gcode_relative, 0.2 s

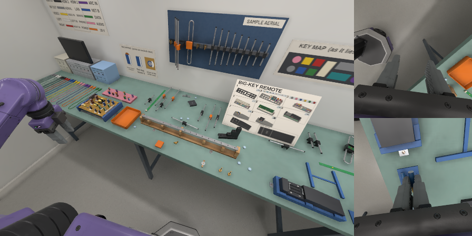R 396 -668 919, 0 1 -100, 98 -18 0, 9. L 329 540 1092, 0 0 -100, 94 34 0, 50. Base. Head 14 46. Camera 128 20 1522, 68 17 -72, 25 -97 0

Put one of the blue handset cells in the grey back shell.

T1 G91 G1 X8.0 Y48.1 Z16.6 A0.0 B0.0 C0.0 S6.4
